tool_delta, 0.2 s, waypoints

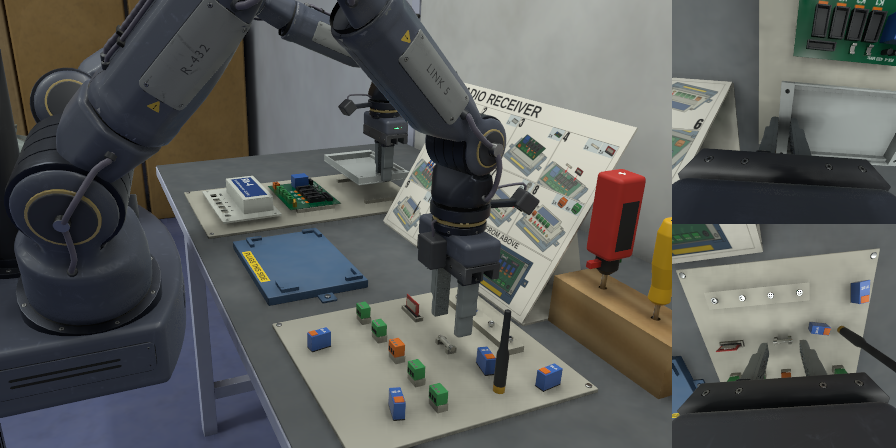R 146 396 688, 0 100 0, 37 0 -93, 44. L 99 380 1240, 0 100 0, -37 0 93, 15. Base. Camera 443, 0 37 93, 100 0 0

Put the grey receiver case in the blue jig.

R500500500500500500500 L559480489500500500485 B501500500
